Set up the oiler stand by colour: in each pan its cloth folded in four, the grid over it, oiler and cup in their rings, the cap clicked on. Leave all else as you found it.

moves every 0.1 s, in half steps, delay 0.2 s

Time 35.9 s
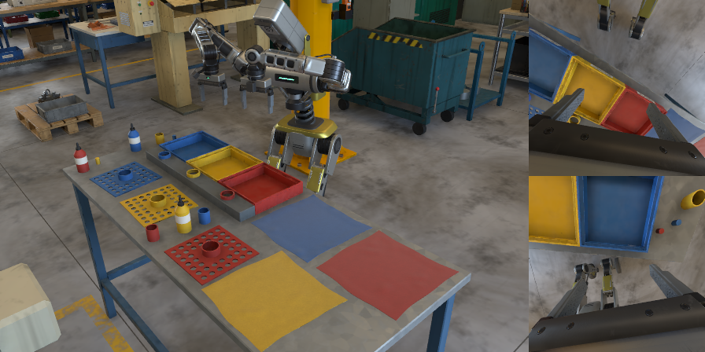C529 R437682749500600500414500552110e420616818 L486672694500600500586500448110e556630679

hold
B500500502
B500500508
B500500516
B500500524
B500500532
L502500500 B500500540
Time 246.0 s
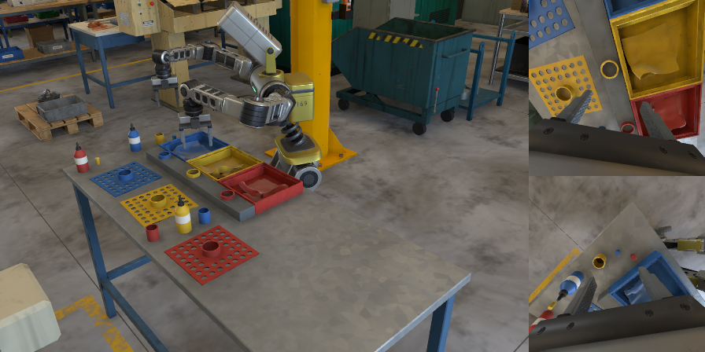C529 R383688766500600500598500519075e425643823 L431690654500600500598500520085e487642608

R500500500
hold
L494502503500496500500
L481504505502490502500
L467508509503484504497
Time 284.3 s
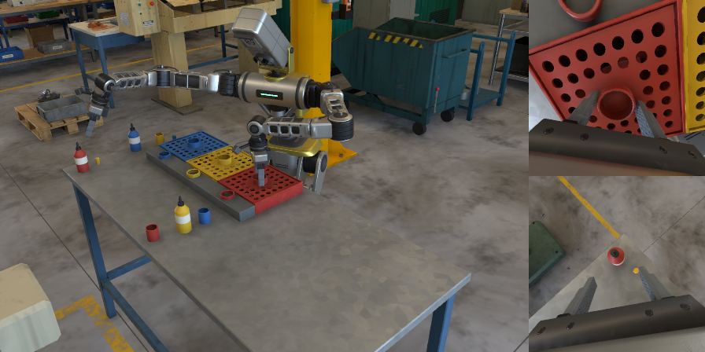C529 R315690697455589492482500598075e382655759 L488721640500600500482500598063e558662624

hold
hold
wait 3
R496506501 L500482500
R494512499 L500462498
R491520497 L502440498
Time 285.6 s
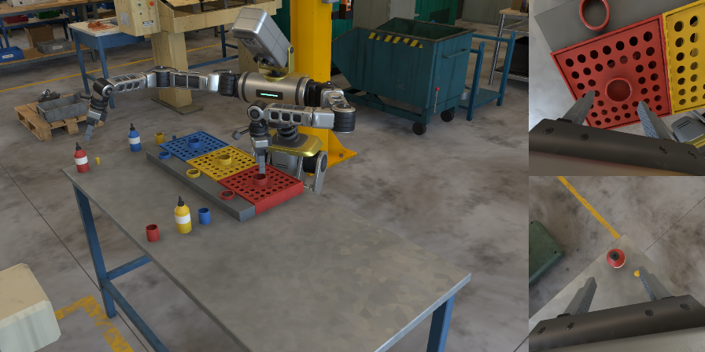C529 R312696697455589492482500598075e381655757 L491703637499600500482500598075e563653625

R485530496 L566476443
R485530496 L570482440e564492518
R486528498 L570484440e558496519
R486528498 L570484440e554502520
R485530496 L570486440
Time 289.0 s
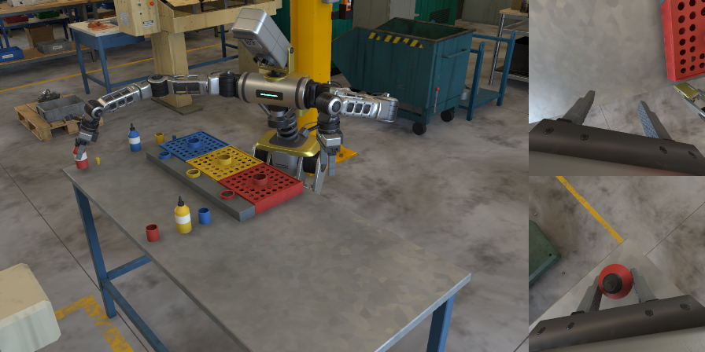C529 R300712695455589492482500598047e380658745 L544685592500600500482500598075e596653637

R524408496500494500500
R550430486500486500500
R577458478500480500500
R593482473500476500500
R597496471500476498500
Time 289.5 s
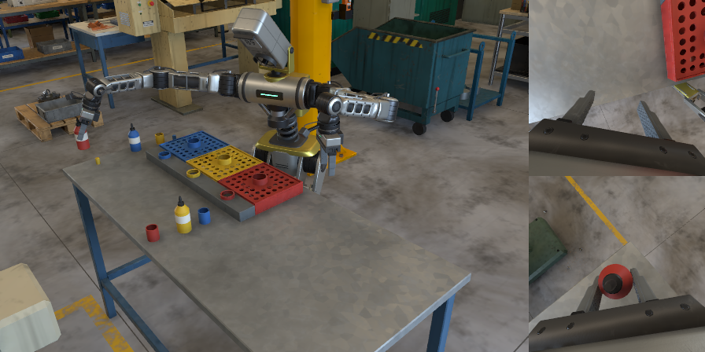C529 R311692692456589487472500596047e381654754 L545685592500600500482500598075e596653637

R598502468500476498500
R600502468500476498500e506502527
R600502468500476498500
R598502468500478498500
R598504468500478498500
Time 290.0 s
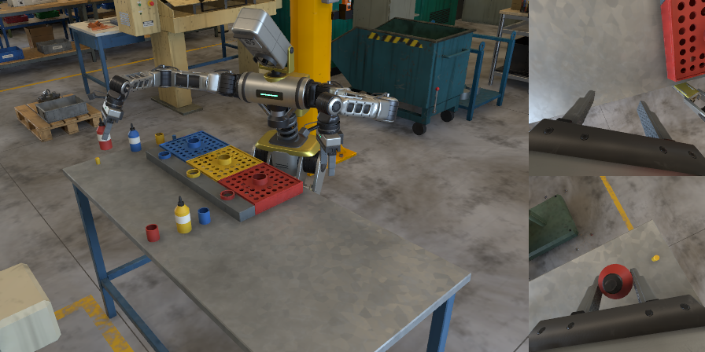C529 R338691684460589478451500587047e383655764 L545685592500600500482500598075e596653637

R601504470500476498500
R601502470500476500500
R598502468500476500500
R598502468502476498500
R599500470502476498500
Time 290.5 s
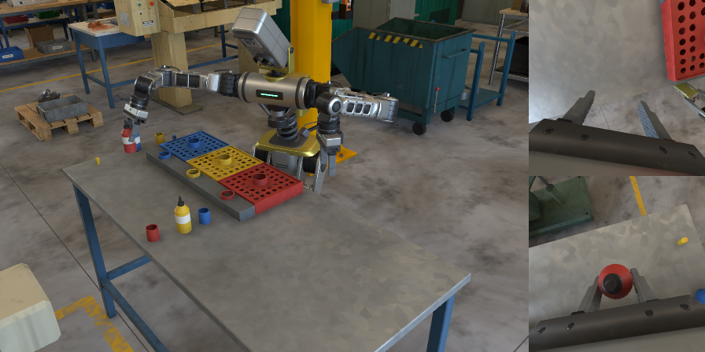C529 R365692676465589469434500575047e383656764 L545685592500600500482500598075e596653637

R599500470500476498500e496482476
R598500468500476498500e497476466
R598500468500476500500
R599500470500478500500
R597500471500478498500
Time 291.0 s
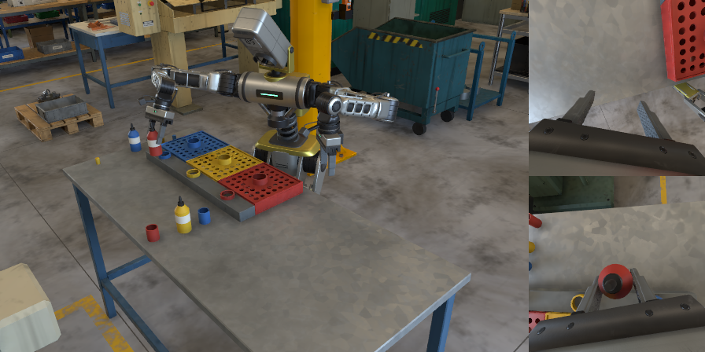C529 R392692668473589463418500558047e381651755 L545685592500600500482500598075e596653637

R597500471500476498500
R597500471500476500500e506472436
R599500470498476500500e510470434
R599500470498476500500e515470429
R597500471500476500500
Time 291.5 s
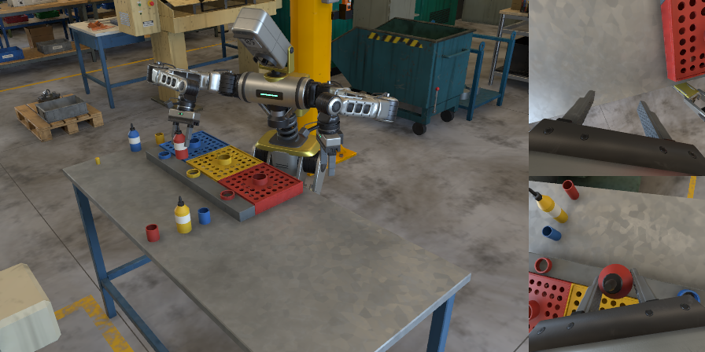C529 R419692659482589458408500539047e383644738 L545685592500600500482500598075e596653637

R596498469500476500500
R596500469500476498500
R597500471500478498500
R597500471500478500500
R599498470500476500500e547482426
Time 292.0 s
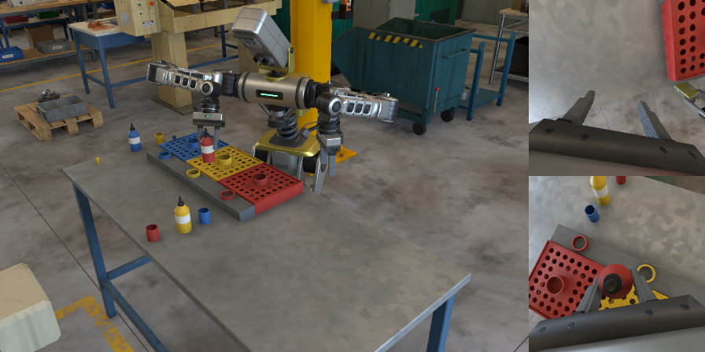C529 R446692651492589455402500518047e390639716 L545685592500600500482500598075e596653637

R599498470500476498500e556484428
R597498471498482500500e560488430
R595500471498490500500e568490431
R593506471500494498500e571494436
R585512474500498498500
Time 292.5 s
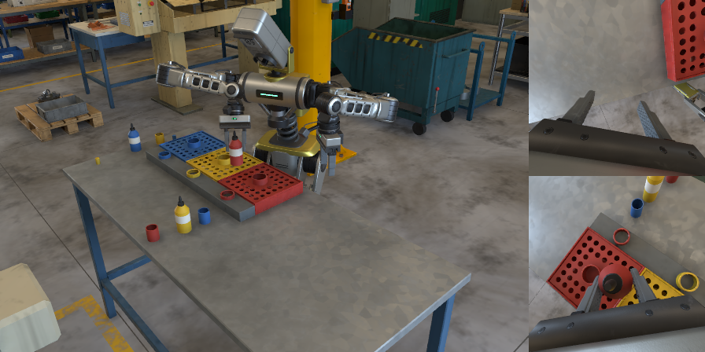C529 R473693643499589455400499500047e407635696 L545685592500600500482500598075e596653637

R562526482
R539538488
R517540493
R506532499
R500516500
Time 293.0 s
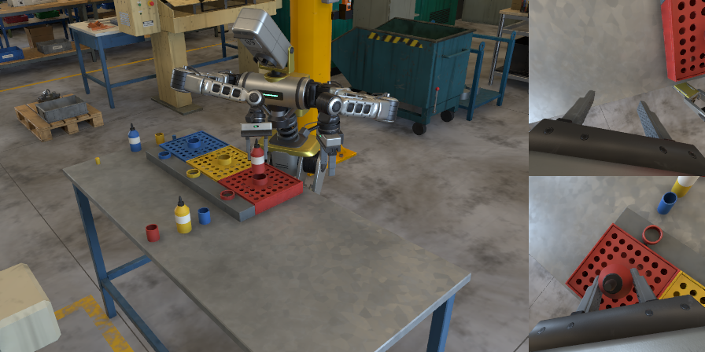C529 R488700639500589455400500499047e420638685 L545685592500600500482500598075e596653637

hold
hold
hold
R500502502
R502506502
R502510502
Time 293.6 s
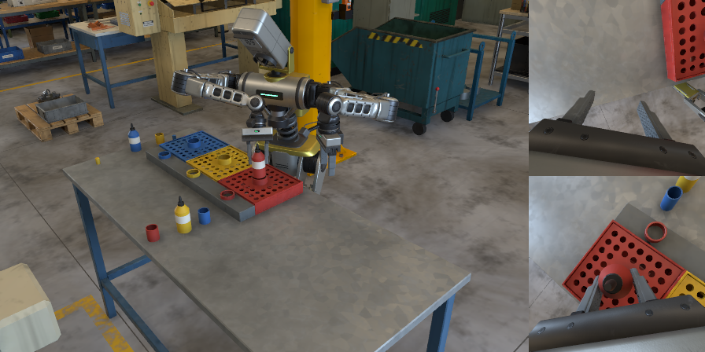C529 R488703639501589454400500499047e420639684 L545685592500600500482500598075e596653637

R500512502
R500514502
R500514500
R500514500
R500514500
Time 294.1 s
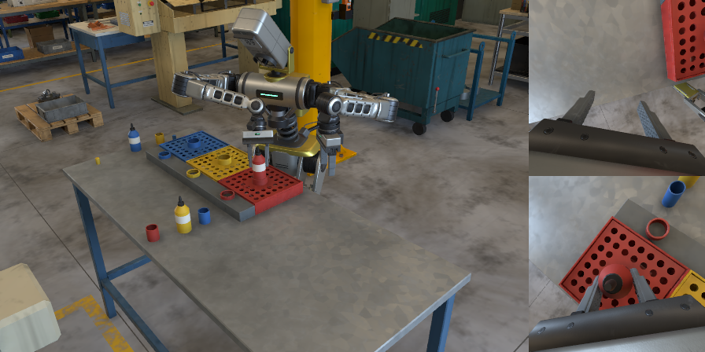C529 R488706639501589454400500499047e420641683 L545685592500600500482500598075e596653637

R500512502
R500510500
R502508500
R500504500
hold
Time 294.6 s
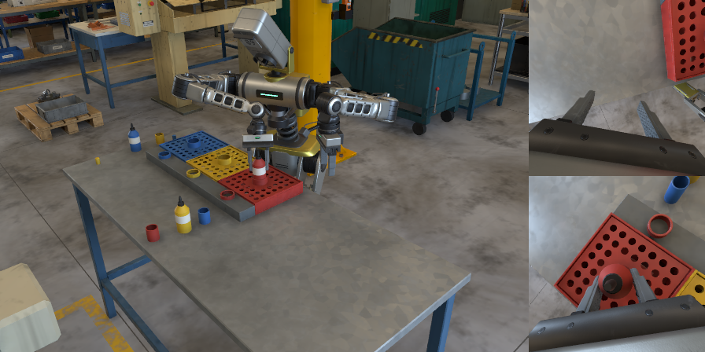C529 R488709639500589454400500499047e420642683 L545685592500600500482500598075e596653637

R500506500
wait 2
R500502500500500500510 L500500498
R500500500500500500528
hold
R500496502
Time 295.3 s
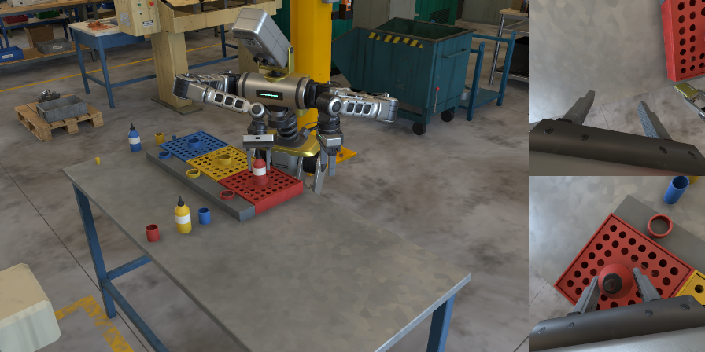C529 R488709639500589454400500499075e421642683 L545685592500600500482500598075e596653637

R499484508
R500470514
R499452522
R499440531
R500432536
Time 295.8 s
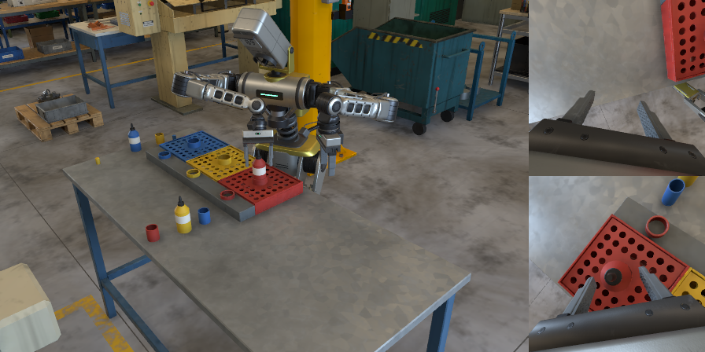C529 R488703642500589454400500499075e419638684 L545685592500600500482500598075e596653637

R500426538502502500500
R494424539506510499500
R486430539510518498500
R463448534512526496500
R438468530512530496500e462482540
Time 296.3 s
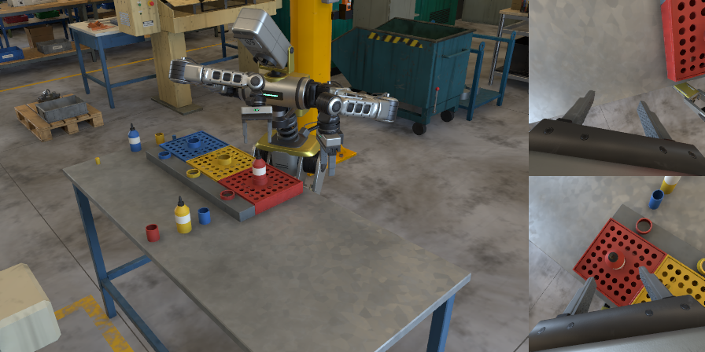C529 R486683653498590457400501506075e417628691 L545685592500600500482500598075e596653637

R423486524514530498500
R418500517514530498500
R419506515514528496500
R423506514512526498500
R435504512510524498500
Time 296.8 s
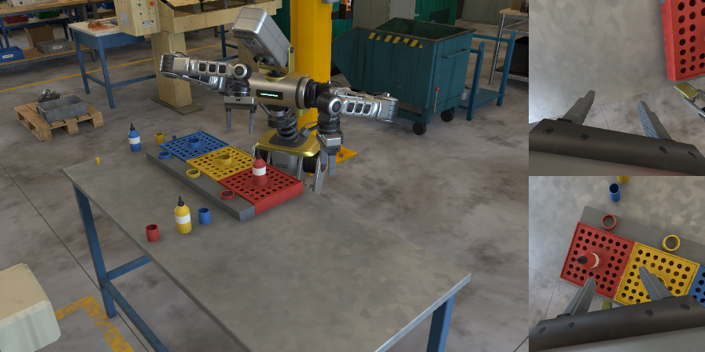C529 R466679659491595470406502534075e404628702 L545685592500600500482500598075e596653637

R447504510508520499500
R460504506506514499500
R472502504504510499500
R486500502
R496500501
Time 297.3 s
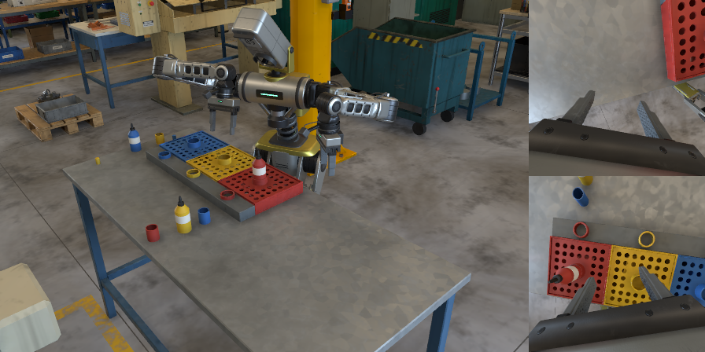C529 R453680661489597478413501549075e397631709 L544685592500600500482500598075e596653637

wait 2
R500500500 B500500497
B500500489
B500500478
R498500500 L498500500 B500500466
B500500455
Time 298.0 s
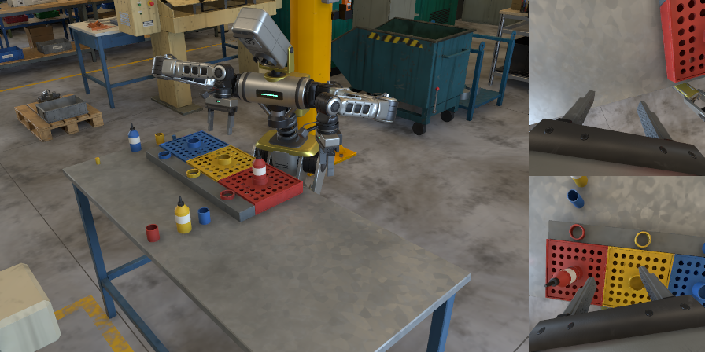C529 R451680663488597479414500551075e396631714 L541685591500600500484500599075e593653634

R498500502 L498500500 B500500445
L498500500 B500500437
L498500500 B500500431
B500500427
B500500425
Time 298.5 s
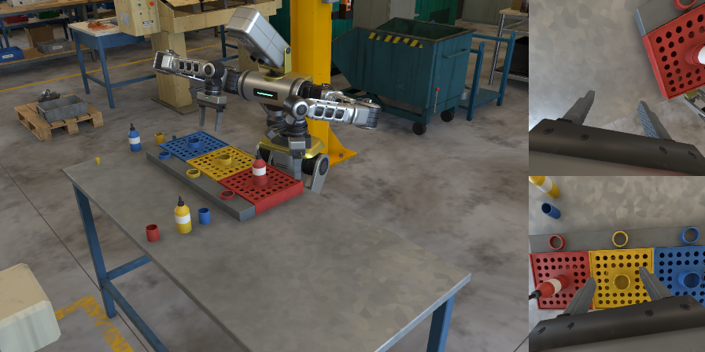C529 R438680676484597482426500567075e394631739 L512685588500600500504500600075e569653618

B500500424
B500500425
B500500428
B500500433
B500500440
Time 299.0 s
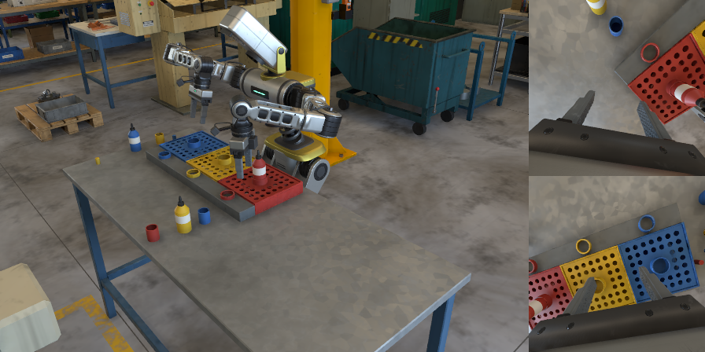C529 R424680699479597487448500586075e401631772 L470685593500600500532500595075e534653606

B500500449
B500500459
B500500469
R500500498 L502500498 B500500481
B500500492
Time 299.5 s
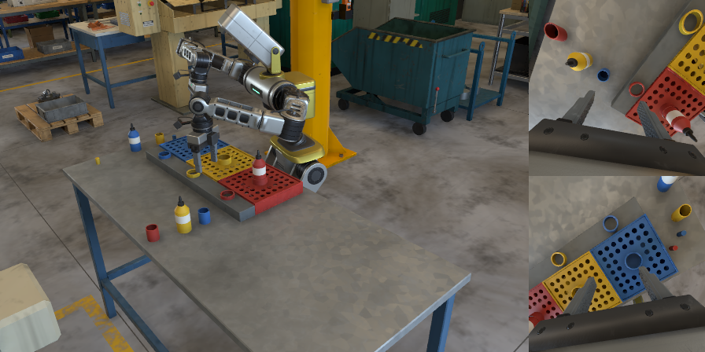C529 R419680717477597491466500594075e409631791 L443685604500600500550500586075e511653604

R502500498 L504500497
hold
R500500500
hold
hold
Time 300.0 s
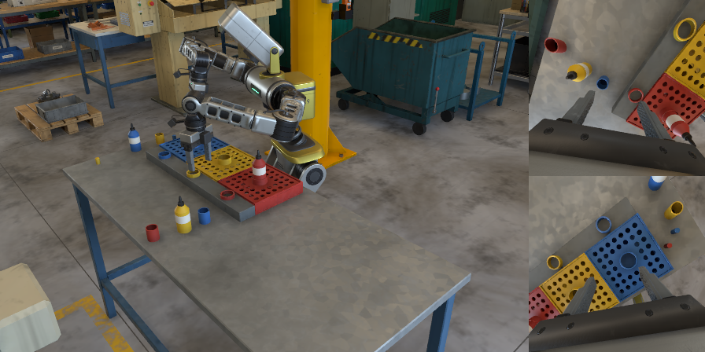C529 R419680719477597492468500595075e410631792 L441685606500600500552500585075e509653604

hold
R483502507
R464504514
R447506521500502498500
R433506527
R422508531502502500500
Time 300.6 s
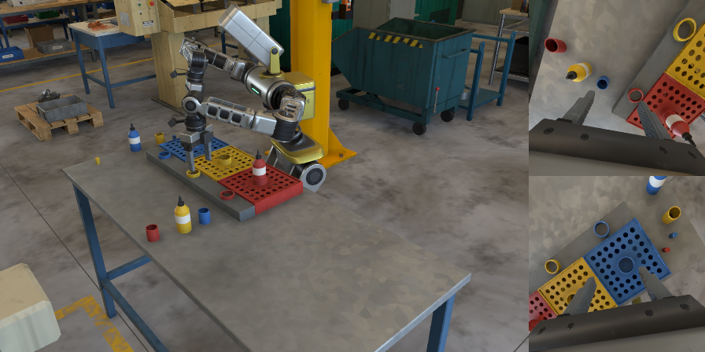C529 R412681721477597492469501595075e410634796 L441685606500600500552500585075e509653604

R416508531502502500500
R414508532500502500500
R414508534500504498500
R412508534
R412508532e502508512
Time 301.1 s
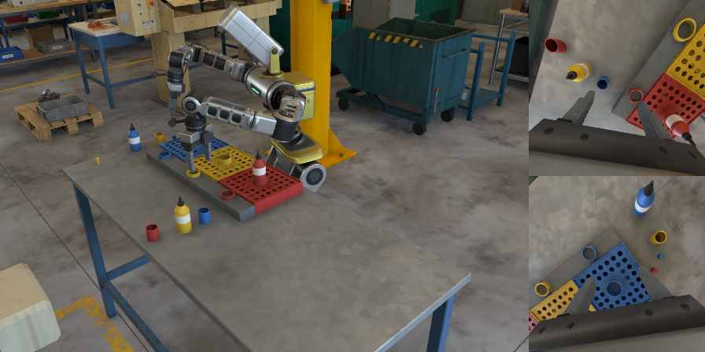C529 R389683730479597493471501596075e410641805 L441685606500600500552500585075e509653604

R414508532500502500500
R414506534
R414508532502502500500
R416512531
R421528527500502500500
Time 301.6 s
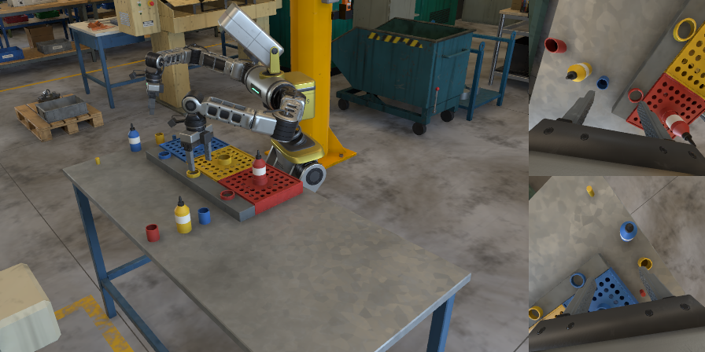C529 R365685739480598494473501596075e410643805 L441685606500600500552500585075e509653604

R430548521
R447568510
R465580499
R479584495500500502500
R483582495
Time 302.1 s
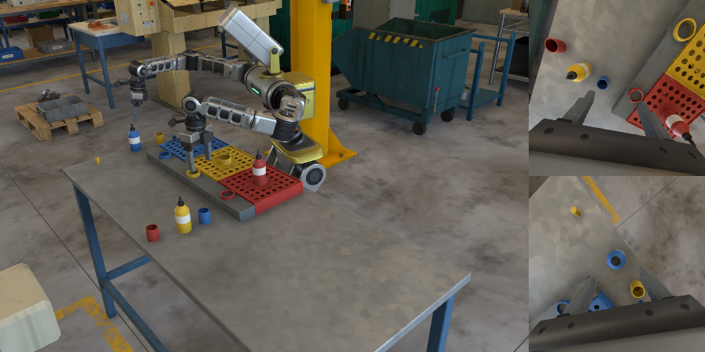C529 R348700744481598494473501596075e407651801 L441685606500600500552500585075e509653604

R485570494
R487558496
R493542497
R496530499
R498514498
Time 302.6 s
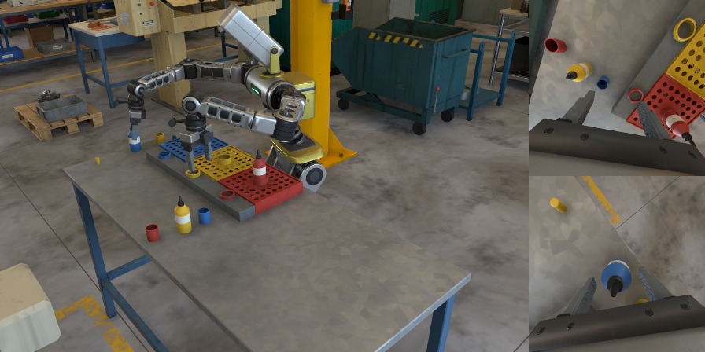C529 R345718743480598494474500596075e405658798 L441685605500600500552500585075e509652604

R498504498
hold
hold
R500500500500500500478
hold
hold
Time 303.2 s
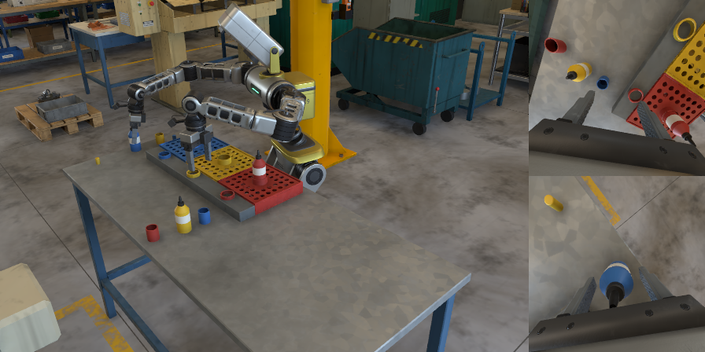C529 R344720742480598494474500596075e405659797 L441685606500600500552500585075e509652604

hold
R500500500500500500490
hold
hold
hold
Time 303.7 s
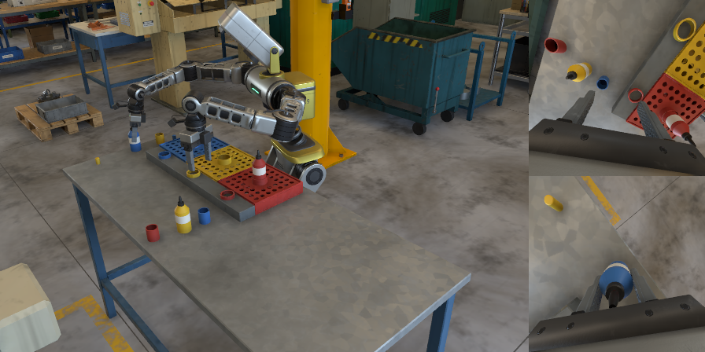C529 R344720742480598494474500596047e405659797 L441685606500600500552500585075e509652604

R500500500500500500494
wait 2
R500482500
R500464500
R500442500
R502428500500498500500e502466500
R508420499500496500500e505462503
R518420497500494500500e507464509
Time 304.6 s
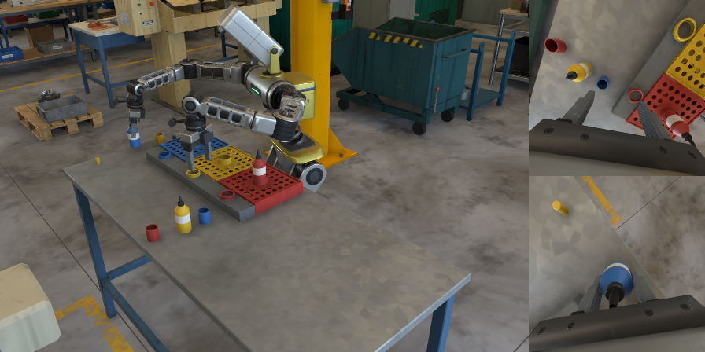C529 R344711742480598494473500596047e405654798 L441685606500600500552500585075e509653604

R543438491500494500500e509470519
R566462484500494500500e513482530
R580482479500494500500e513488532
R584496479500494500500
R586500478500494498500
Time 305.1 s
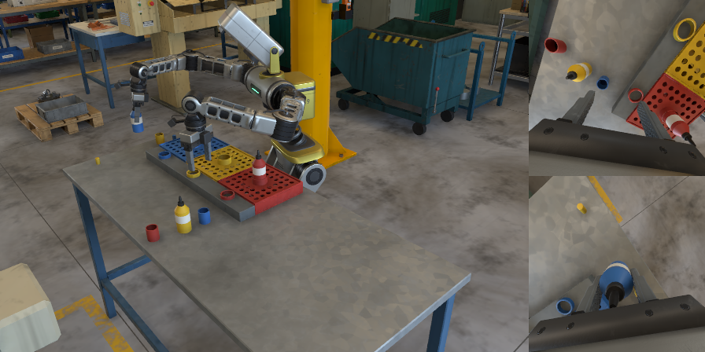C529 R355695740480598493468500595047e408647804 L441685606500600500552500585075e509653604

R586500478500494498500
R586500478500494498500
R586500478500494500500
R586500478500494500500
R586500478500494498500
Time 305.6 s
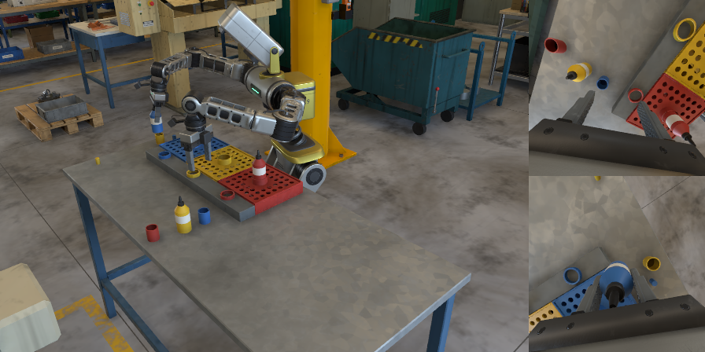C529 R379695734480598492463500593047e410646808 L441685606500600500552500585075e509653604

R586500478500494498500e500484490
R584500479500494498500
R582502479
R576508482500498500500
R558518485
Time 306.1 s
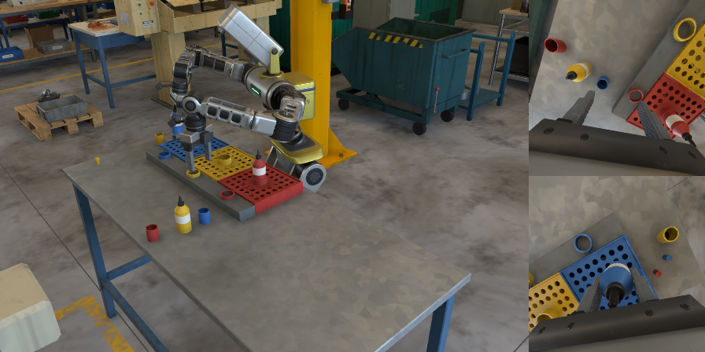C529 R402695728481598491458500591047e410643805 L441685606500600500552500585075e509653604

R539528490
R521530495
R508526499
R502514500
R500504500
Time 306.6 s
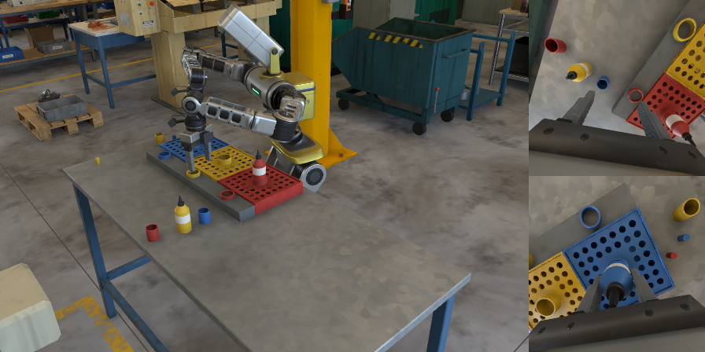C529 R414701726481598491457500590047e408645801 L441685606500600500552500585075e509653604

hold
hold
R500504500
R500508500
R500512500
R500514500
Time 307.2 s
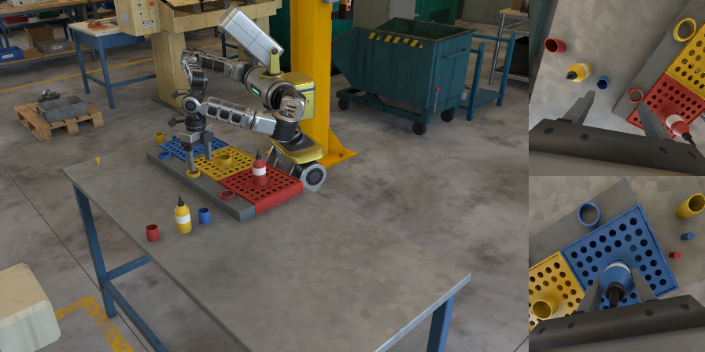C529 R414703725481598491457500590047e408646801 L441685606500600500552500585075e509653604

R500516500
R500516500
R500514500
R500512500
R500508500
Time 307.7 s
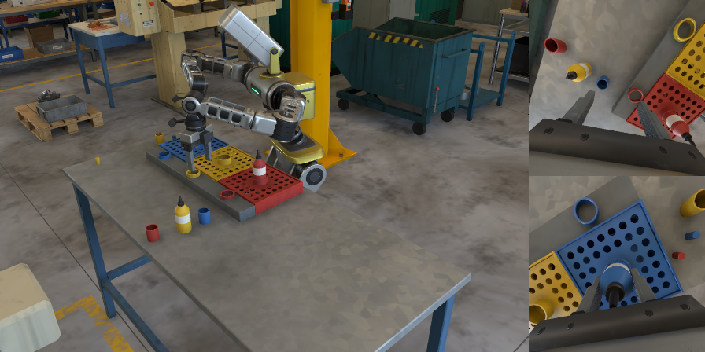C529 R414708725481598491457500590047e407648801 L441685606500600500552500585075e509653604

R500506500
hold
hold
R500502500500500500510
R500500500500500500527
hold
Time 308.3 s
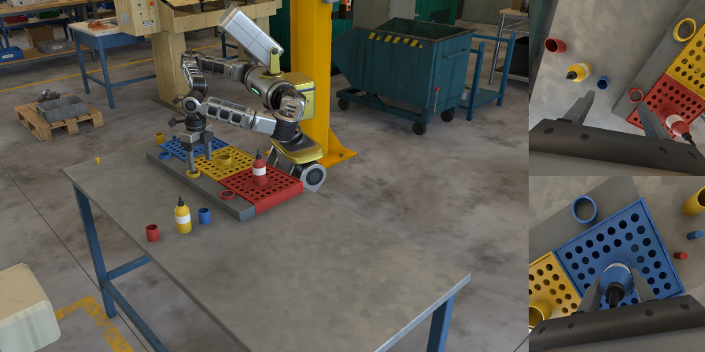C529 R414709725481598491457500590047e407649800 L441685606500600500552500585075e509653604

hold
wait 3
R504482501 L494502491
R509460505 L489502480
R511438506e509464509 L483504470500498500500
R513424508e513456508 L476506463
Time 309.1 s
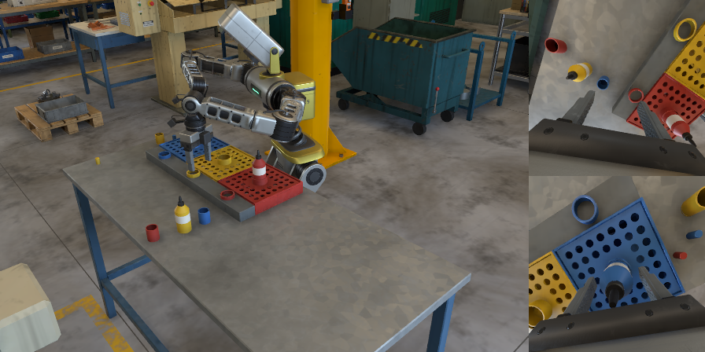C529 R415706726481598491457500590074e407647801 L440686604500600500553500585075e508653604

R515412508 L473506456
R512410512 L472506452500498500500
R486428528 L470506452
R454454544500502500500 L470508454498498500500
R431484553500504500500 L471514456498498500500
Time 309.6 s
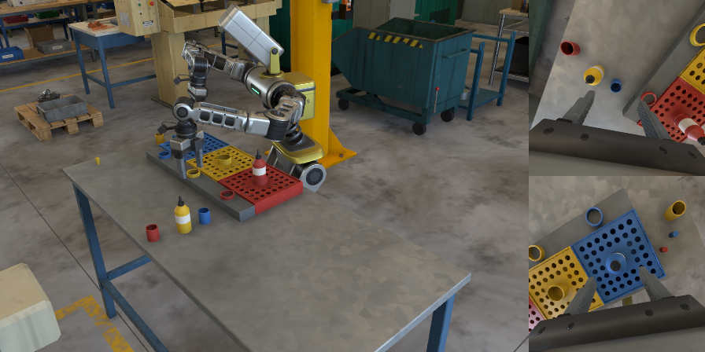C529 R418684729480598490457500590074e412637805 L433687593500600501551499586075e500652606

R422506555500504500497 L473524458
R418516555500504502500e520528551 L481536467
R418516555500504502497e521522545 L488546478498498500500
R420516555 L494552487
R421522553500504502500 L495556495
